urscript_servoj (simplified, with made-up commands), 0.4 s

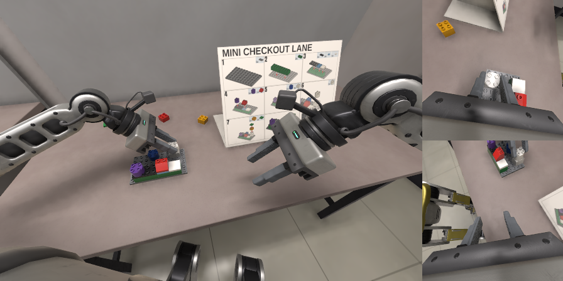R joints 68 48 -60 129 -78 76 -24, 307 -50 106, -12 58 -81, 98 20 0, 48. L joints 24 67 -24 127 -91 67 -23, 386 186 48, 26 -59 -76, -91 -41 0, 30. Torso joints 257. Base. Camera 119 15 372, 68 13 -72, 19 -98 0
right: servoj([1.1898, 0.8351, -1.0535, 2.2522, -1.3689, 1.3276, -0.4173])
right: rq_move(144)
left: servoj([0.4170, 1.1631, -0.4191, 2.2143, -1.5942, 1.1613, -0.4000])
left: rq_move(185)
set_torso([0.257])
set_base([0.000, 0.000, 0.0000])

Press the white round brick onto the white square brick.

right: servoj([1.1913, 0.8347, -1.0525, 2.2518, -1.3676, 1.3286, -0.4167])
left: servoj([0.4194, 1.1617, -0.4187, 2.2129, -1.5910, 1.1648, -0.3999])
left: rq_move(143)
